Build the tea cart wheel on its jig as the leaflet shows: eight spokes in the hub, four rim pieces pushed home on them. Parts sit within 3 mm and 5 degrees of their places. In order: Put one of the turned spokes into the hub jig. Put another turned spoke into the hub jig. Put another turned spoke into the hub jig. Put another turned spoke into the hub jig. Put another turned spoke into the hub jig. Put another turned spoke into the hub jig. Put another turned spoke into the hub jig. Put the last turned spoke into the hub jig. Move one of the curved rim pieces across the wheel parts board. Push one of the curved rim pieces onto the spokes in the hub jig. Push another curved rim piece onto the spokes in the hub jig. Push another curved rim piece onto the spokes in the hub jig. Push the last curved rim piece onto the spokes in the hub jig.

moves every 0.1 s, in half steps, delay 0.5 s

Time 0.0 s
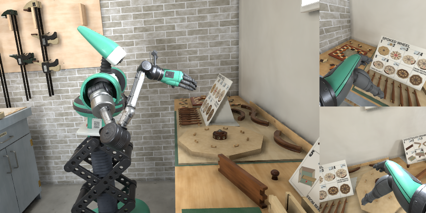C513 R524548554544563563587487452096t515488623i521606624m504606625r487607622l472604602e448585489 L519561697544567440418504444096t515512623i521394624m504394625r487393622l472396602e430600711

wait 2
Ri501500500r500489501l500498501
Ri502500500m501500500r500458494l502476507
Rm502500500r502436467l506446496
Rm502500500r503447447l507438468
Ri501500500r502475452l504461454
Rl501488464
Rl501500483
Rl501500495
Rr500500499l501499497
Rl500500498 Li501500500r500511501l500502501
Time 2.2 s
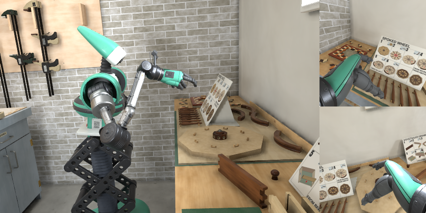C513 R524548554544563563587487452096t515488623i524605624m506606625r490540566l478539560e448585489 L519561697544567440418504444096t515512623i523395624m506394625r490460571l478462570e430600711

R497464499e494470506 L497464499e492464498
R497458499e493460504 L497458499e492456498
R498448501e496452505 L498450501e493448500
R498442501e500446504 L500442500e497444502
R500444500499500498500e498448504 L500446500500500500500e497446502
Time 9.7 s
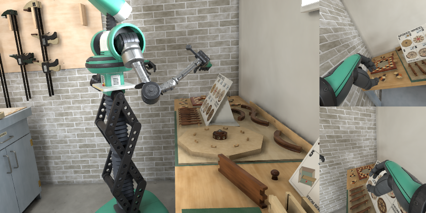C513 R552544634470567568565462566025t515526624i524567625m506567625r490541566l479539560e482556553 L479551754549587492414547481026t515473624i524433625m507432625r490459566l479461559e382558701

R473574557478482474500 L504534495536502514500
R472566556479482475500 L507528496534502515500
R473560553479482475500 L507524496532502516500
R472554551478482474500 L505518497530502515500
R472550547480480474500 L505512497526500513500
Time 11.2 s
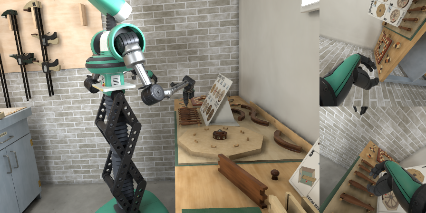C513 R536600668500598521506479598026t515526624i524567626m506567625r490541566l479539560e485560570 L480571754529582550404526514026t515474624i524433626m507432625r490459566l479461559e376558690

hold
hold
hold
R498508501
R496516500500498500500
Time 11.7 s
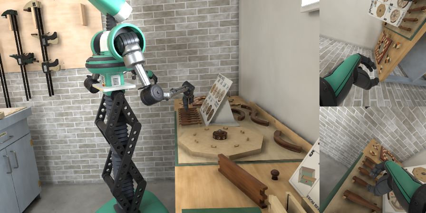C513 R536606668501598521506479598026t515526624i524567626m506567625r490541566l479539560e484560571 L480571754529582549404526514026t515474624i524433626m507432625r490459566l479461559e376558690

R492528502
R492534502500498500500
R492534502
R497530502
R498520501
R500512500
hold
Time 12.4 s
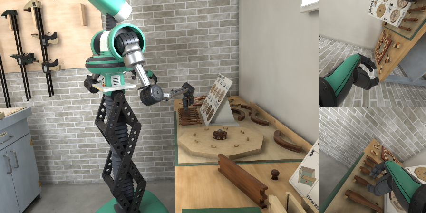C513 R535610669501598521505479598026t515526624i524567626m506567625r490541566l479539560e483561571 L480571754529582549404526514026t515474624i524433626m507432625r490459566l479461559e376558690

R500502500
hold
hold
hold
Rt500505500i500495500m500495500
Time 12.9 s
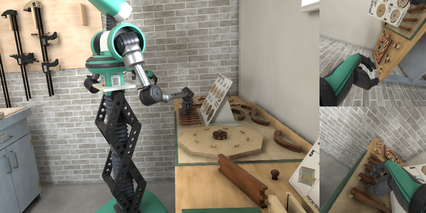C513 R534616669501598521504479598026t515526624i524567626m506567625r490541566l479539560e483561572 L480571754529582549404526514026t515474624i524433626m507432625r490459566l479461559e376558690

hold
Rt500505500i500494500m500495500
Rt500501500i500499500m500499500
Rt500505499i500497499m500498499r500500498l500500499
Rm500498499r500500497l500500497
R500496500t500506498i499496499m500497499
R500488500r500500497
R500474493501500502500r500500497l501501498
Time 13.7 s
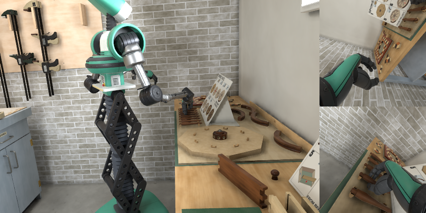C513 R534616669501598521504479598017t515531625i524563626m506562626r490541566l479539560e483561573 L480571754529582549404526514026t515474624i524433626m507432625r490459566l479461559e376558690

R501460481503500501500t501505499l501501498
R501446462506502499500r500501497l500501498
R501438442511504498500
R503436422513506499500e471488427
R503440406516506500500e462482418
